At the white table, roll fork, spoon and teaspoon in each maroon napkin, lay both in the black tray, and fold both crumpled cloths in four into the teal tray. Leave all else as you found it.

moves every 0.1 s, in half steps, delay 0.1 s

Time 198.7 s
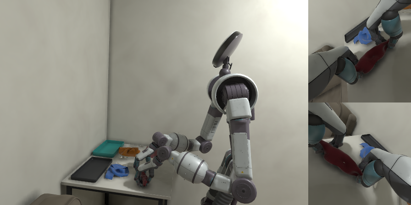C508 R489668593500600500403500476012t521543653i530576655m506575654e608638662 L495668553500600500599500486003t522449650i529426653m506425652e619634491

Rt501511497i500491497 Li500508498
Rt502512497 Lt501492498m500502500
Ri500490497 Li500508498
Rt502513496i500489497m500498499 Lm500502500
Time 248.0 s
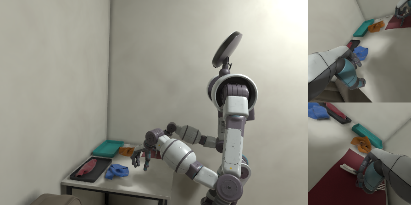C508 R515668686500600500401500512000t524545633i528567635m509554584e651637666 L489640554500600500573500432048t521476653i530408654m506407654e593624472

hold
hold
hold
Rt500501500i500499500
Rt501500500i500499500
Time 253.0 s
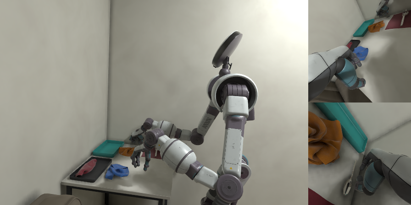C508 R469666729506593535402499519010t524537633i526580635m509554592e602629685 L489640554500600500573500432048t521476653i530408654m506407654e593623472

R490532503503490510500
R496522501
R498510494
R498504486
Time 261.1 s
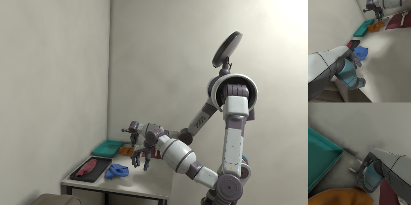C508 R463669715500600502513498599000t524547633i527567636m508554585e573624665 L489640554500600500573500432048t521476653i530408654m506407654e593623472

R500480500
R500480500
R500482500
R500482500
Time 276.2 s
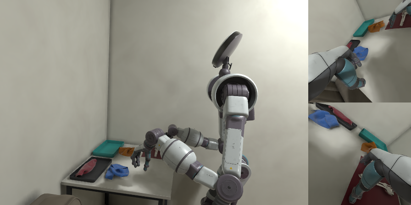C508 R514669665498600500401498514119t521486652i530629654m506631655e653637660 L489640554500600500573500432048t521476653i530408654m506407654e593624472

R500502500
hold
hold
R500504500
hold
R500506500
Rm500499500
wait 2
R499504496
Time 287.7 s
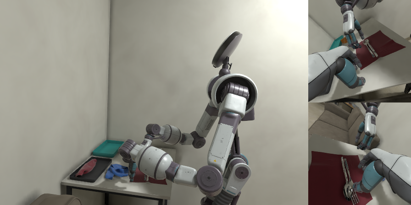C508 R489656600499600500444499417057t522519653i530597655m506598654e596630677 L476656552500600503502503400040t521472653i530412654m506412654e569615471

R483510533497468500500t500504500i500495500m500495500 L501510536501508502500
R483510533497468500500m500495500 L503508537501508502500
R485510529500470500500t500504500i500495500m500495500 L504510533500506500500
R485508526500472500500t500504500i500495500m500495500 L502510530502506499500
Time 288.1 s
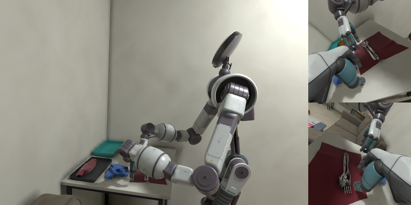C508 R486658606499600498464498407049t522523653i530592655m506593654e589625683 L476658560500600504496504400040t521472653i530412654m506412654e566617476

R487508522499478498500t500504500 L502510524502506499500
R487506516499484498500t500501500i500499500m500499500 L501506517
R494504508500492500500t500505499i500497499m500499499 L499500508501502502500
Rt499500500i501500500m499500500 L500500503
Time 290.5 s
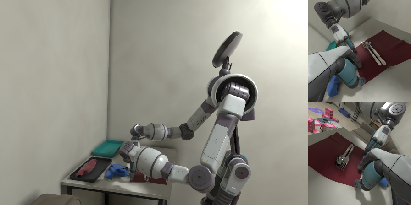C508 R476666613500600498494498400039t522528653i530588654m506588654e576620683 L475666571500600505498505400040t521472653i530412654m506412654e565620484

R500518500 L500518500
hold
L500512500500500500500
hold
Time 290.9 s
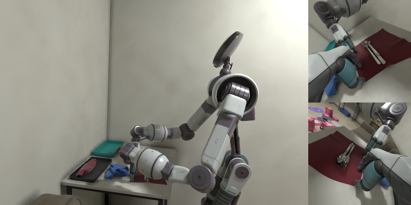C508 R476668613499600499494499400039t521528653i530588654m506588654e576619683 L475667571500600504498504400040t521472653i530412654m506412654e564620484

R500510500499500498500
hold
Lt501501501
Rt501499501m500500501
L499508498
R498508501 Lt501502501
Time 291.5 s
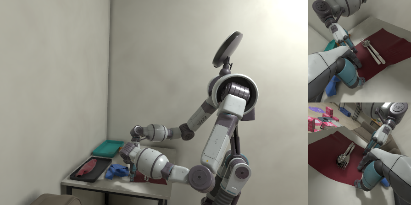C508 R476668613500600499494499400039t521528653i530588654m506588655e576620683 L475667571500600503498503400039t521471653i530412654m506412654e564620484

R498508501t502499501m500501500 L498508501
L498508501
hold
R500508500 Lt501502500
hold
hold
R500506500t502498500
Lt500503500
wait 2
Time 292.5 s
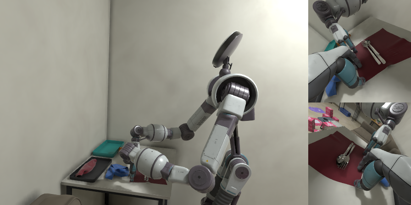C508 R476668613500600499494499400039t522528653i530588654m506588655e576620683 L475667571500600504498504400040t522472653i530412654m506412654e564621484

Lt500502501
Rt500501500i500499500m500498500 Lt500501500i500501500m500501500
Rt500503500m500499500 Lt499500500m500500501
Rt500507499i500497500m500498500 Lt500494499i500504499m500502500
Rt500501500i500501500 Lt500489498i500507499m500503499
Ri500499500 Lt501486497i500509498m500505498
Lt501490498i500506499m500504499
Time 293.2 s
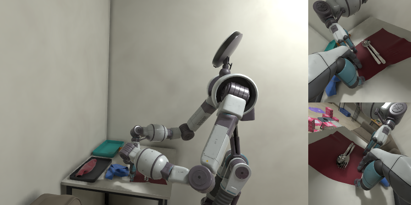C508 R476668613500600499494499400035t522531653i530587654m506587655e576620683 L475667571500600504498504400027t522464651i530419653m506415653e565621484

R500506500 Lt500508502i500495501m500499501
Lt499513504
Rt499500500i500499500m500499500 Lt499511503i500495501m500498501
Rt500501500 L500506500t499508502
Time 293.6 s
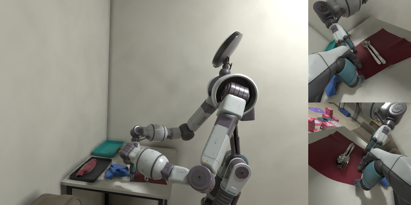C508 R476668613500600498494498400035t522531653i530586654m506586655e576620683 L475667572500600504498504400032t522467653i530415654m506414654e565621484

R500508500t500505499i500497499m500498499 Lt500502501m500501500
R499508498t500502500i500498500m500498500 Lt500499500i500499500m499500500
R500508497t500503500 L500510500t500495499i500501500m500501500
Rt501509498i500495499m500497499 Lt500491498i500504499m500502499
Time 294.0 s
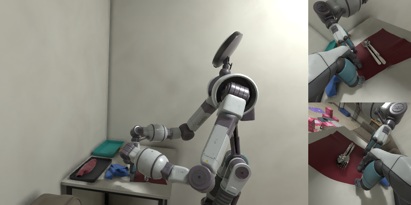C508 R476668613500600499494499400031t522532653i530584654m506584654e576620683 L475667572500600504498504400032t522467653i530415654m505415654e564621484

Rt501516496i500491498m500495498 Lt501490498i500506499m501503499
Ri500491498m500495498
Rt501510498 Lt501491498i500506499m500503499
Ri500497499m500497500 Lt501492498i500505499m500503499
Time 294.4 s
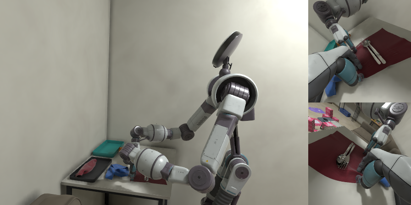C508 R476668613500600498494498400009t523547649i530575652m506579652e576620683 L475668571500600504498504400017t522457651i530421653m506418653e564621484

Rt499487504i500507502m500503502 Lt500495499m500503500
Ri500509503m500504503 Lt499513504i500495502m500499502
Rt498489503i500506502m500503502 Lt499514504i500495502
R500506500t499497501 Lt499510503i500494502
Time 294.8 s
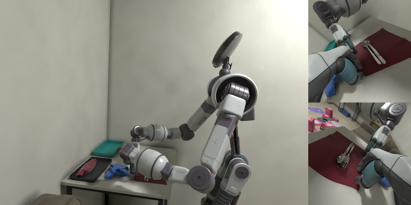C508 R476668613500600498494498400021t522539652i530581654m506581654e576620683 L475667572500600505498504400020t522459652i530420654m506418655e565621484

Rt500504500i500497500m500499500 L500508500t499507502i500500501m500501500
Ri500497499 Lt500507502
R500508497t500505499i500497499m500498499 Lt500504501m500502500
Rt501509498i500494499m500496499 Lt500502501i500502500m500501500
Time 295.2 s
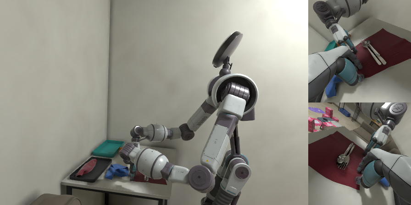C508 R476668613500600498494498400017t522541652i530578653m506580654e576620683 L475667572500600504498504400020t522460652i530420655m506419654e564621484

Rt501508498i500496499m500497499 Lt500498500i500504499m500501500
Rt501505499 Lt500496499i500505498m500502499
Rm500499500 L500510500t500504501i500501500m500502500
Rt499498501i500502501m500500501 Lt500506501
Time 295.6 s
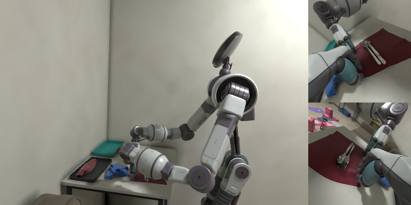C508 R476668613500600498494498400007t522548651i530574653m506577653e576620682 L475667572500600504498504400015t522458652i530424654m506421654e564621484

Rt499497501m500501501
Rm500501501 Lt500504501i500501500m500501500
Rt500499500i500500501m500500501 Lt500501501i500502500
Ri500499500m500499500 Lt500497500i500504499m500502499
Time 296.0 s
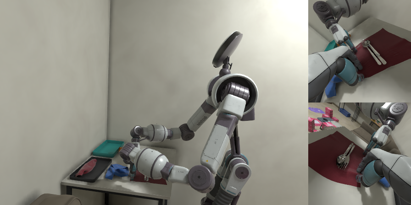C508 R476668613500600498494498400008t522547651i530575653m506576654e576620682 L475667572500600504498504400016t522459652i529423655m506422654e564621484

Rt500505499i500497499m500498500 Lt501492498i500507498m500503499
Ri500496499 Lt501487496i500510496m500505498
Ri500497499 Lt501490497i500507498
Rm500499500
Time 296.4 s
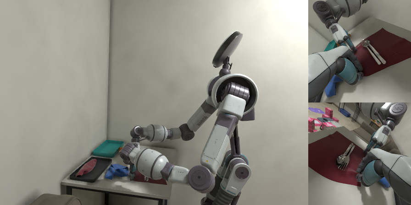C508 R476668612500600498494498400001t522551650i530572653m506574653e576620682 L475668572500600504498504400000t522449649i530432652m506427653e565621484

Rt500499500 Lt500501501i500499501m500500501
Rt500501500 Lt500498500i500502500m500501500
Ri500499500
Rt500505499i500496500m500498500 Lt500495499i500504499m500503500
Rt501508498i500494499 L500504500
Rt501508497m500497499 Lt501494498i500504498m500503499
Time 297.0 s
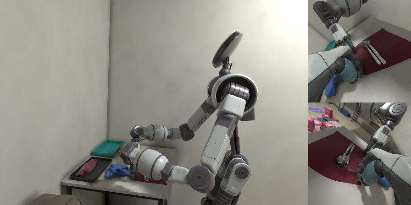C508 R476668613500600498494498400000t522552651i530571653m506572653e576620682 L475668572500600505498505400000t522448650i530433652m506429653e565621484

Rt501509497i499493498m500497499 Lt501494498i500505498m500503499
Rm500497499 Lt501493498i500506498
hold
Rt501509497m500498500
Lt501493498m500501500
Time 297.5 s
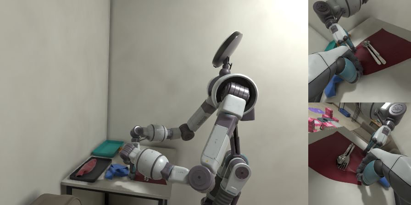C508 R476668613500600498494498400000t522553651i529570653m506570653e576620682 L475668572500600505498505400000t522447650i530433653m506433652e565621484

Rt501510497 Li499507498
Ri500492497m500498499
Lt501492497m500501500
Rm500497499
Rt501510496 Lm500501500
Li500507497
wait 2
R500500500 L500498500
R500494500 L500492500
R500488500 L500488500
R501486502 L502484499
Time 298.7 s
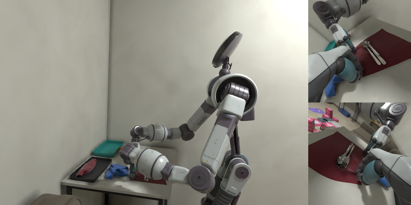C508 R476667613500600498494498400000t522553651i529570653m506569653e576620683 L475667572500600505498505400000t521447650i529434653m506434652e564621484

R506484500 L505484496t500507503i500496502m500497503
R508482501 L506482495t500504503i500500502m500500503
R510480502 L507480496m500501502
R508482503 L507480496t500498501i500504500m500504500
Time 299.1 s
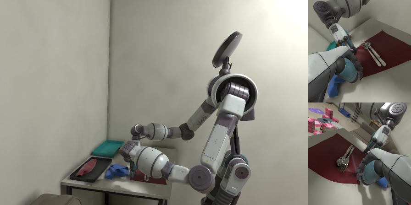C508 R477663613500600498494498400000t522553651i529570653m506569653e577619684 L476663571500600504498504400000t521451653i529432655m506432655e565620482

R505488503 L506488498t501496499i500504499m500502499
Lt502489496i500508497m500504498
Lt502483493i500512495m500506497
Lt501491497i500507498m500503499
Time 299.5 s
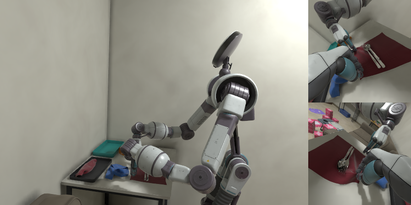C508 R478661613500600498494498400000t522553651i529570653m506569653e577619685 L477661571500600504498504400000t521448652i530435654m506436654e565619481

R500500500 L500500500t501499500i500502499m500500501
Lt500501500i500501500m500498501
L500502503t500501500i500499500
L500504506t500505500i500496500m500494500
L501504507t500506501i500494501m500494501
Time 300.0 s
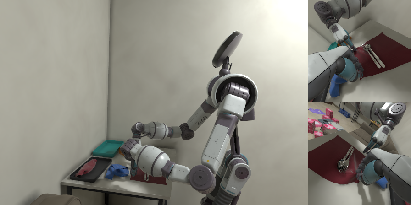C508 R478661613500600498494498400000t522553651i529570653m506569653e577619685 L477661571500600504498504400000t521450653i530434655m506436654e565620482

L500502506i500496500
L500502506i500497500m500497500
L500502506t500503500i499498499m500496500
L500504506497500500500i500497500
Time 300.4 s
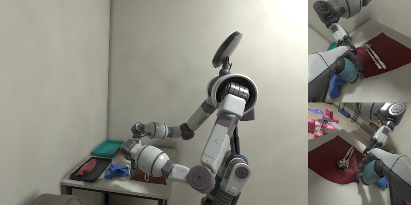C508 R478661613500600498494498400000t522553651i529570653m506569653e577619685 L476661573500600504498504400005t521455653i530429655m506430655e564620483

L500502506i500498500m500497500
L500502506t501502500i500498500
L501504504t501503500i500497500m500497500
L501504504
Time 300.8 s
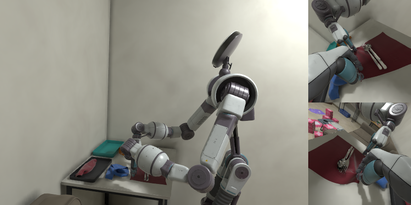C508 R478661613500600498494498400000t522553651i529570653m506569653e577619685 L476662574500600503498503400011t521458653i530426654m506426654e564620483

L501502504t500503500i500497500m500497500
L500502506
L500502506t500503500i500497500m500497500
L500502506
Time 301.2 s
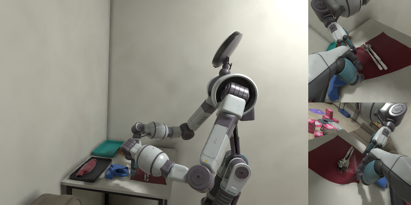C508 R478661613500600498494498400000t522553651i529570653m506569653e577619685 L476662575500600503498503400018t521461653i530423654m506423654e563620484

L500502506t500503500i500497500m500497500
L500502506t500506500i500495500m500494500
Lt500509500i500492500m500491500
Lt500511500i500489500m500489500
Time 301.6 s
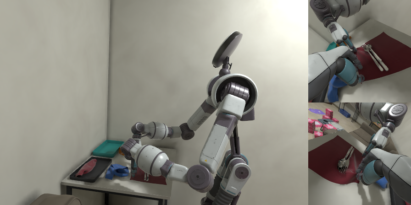C508 R478661613500600498494498400000t522553651i529570653m506569653e577619685 L476662576500600503498503400027t521465653i530419654m506418655e563620485

L500502500t500511500i500489500m500489500
Li500492500
hold
hold
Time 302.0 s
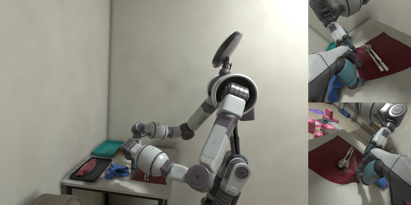C508 R478661613500600498494498400000t522553651i529570653m506569653e577619685 L476663576500600503498503400051t521477653i530406655m506406655e563620485

hold
L500508500
L500518500
L500526500
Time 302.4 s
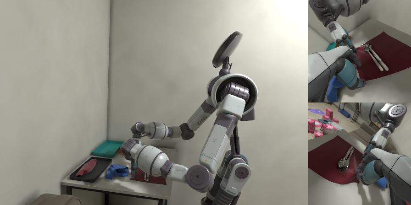C508 R478661613500600498494498400000t522553651i529570653m506569653e577619685 L476664576500600503498503400052t521478653i530406655m506406655e563621485

L500526500
L500516500
hold
L502506499
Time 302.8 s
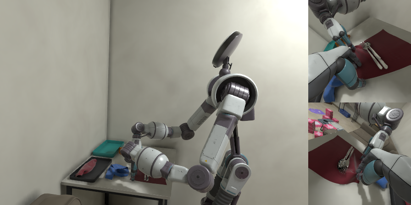C508 R478661613500600498494498400000t522553651i529570653m506569653e577619685 L476667576500600503498503400052t521478653i530406655m506406655e564621486

L502506499500500500500t500501500
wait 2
Lt501499500i500502500m500502500
L500506500t501498500m500501500
Lt501494500i500504500m500502500
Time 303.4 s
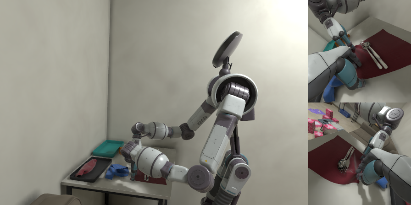C508 R478661613500600498494498400000t522553651i529570653m506569653e577619685 L476667576500600502498502400050t521477653i530407655m506407655e564621486

L500506503t501488499i500507499m500504499
Lt502482497i500510498m500506498
Lt501483497i500509498m500506498
Lt501492499i500505500m500504500
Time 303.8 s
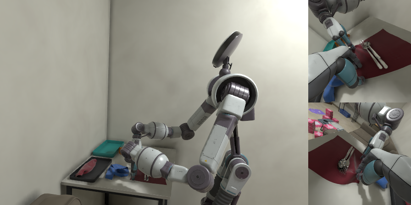C508 R478661613500600498494498400000t522553651i529570653m506569653e577619685 L476668576500600502498502400028t522463651i530417653m506412653e564621486

Lt499510503i500495502m500499502
L501502502t499515503
L501504502t499510502i500496501m500500501
hold
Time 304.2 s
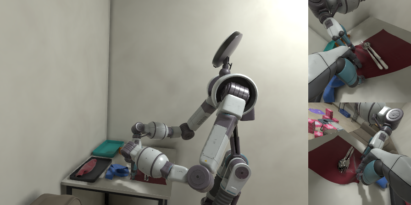C508 R478661613500600498494498400000t522553651i529570653m506569653e577619685 L476667576500600503498503400036t522468653i530413655m506412655e564621486

L500508500t500500501i500503500m500504500
Lt500498500m500501499
L501508502t500493499i500505499m500502499
L501508502t500489498i500508498m500503499
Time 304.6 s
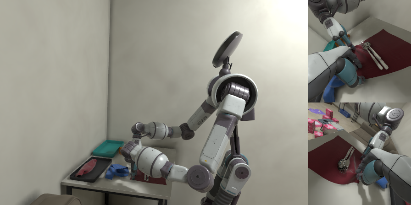C508 R478661613500600498494498400000t522553651i529570653m506569653e577619685 L476667576500600502498502400030t522466652i530417654m506415654e564621486

Lt501488498
Lt501487497i500507498m500505499
Li500505499
Lt499510503i500495502m500500501
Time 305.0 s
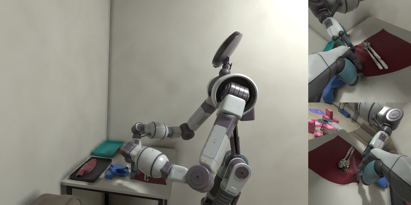C508 R478661613500600498494498400000t522553651i529570653m506569653e577619685 L476668577500600503498503400011t523453650i530425652m506420653e564621486

Lt498516504
Lt498518504i500492502m500497502
L500506500t499516503m500499501
L500508500t500503501i499500500
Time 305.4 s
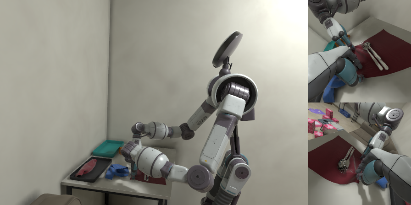C508 R478661613500600498494498400000t522553651i529570653m506569653e577619685 L476667577500600503498503400027t521464653i530417654m506417655e564621486

Lt500496499i500504499m500502499
Lt501491498i500506499m500503499
Lt501489498i500506499m500504499
Lt501490498i500505499
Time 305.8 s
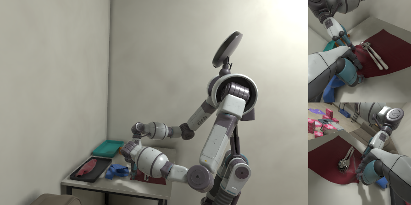C508 R478661613500600498494498400000t522553651i529570653m506569653e577619685 L476668576500600502498502400016t522458652i530423653m506421654e564621486

hold
Lt500498500i500501500
Lt500502501i500499501
Lt499503501i500498501
L501506502t499504501
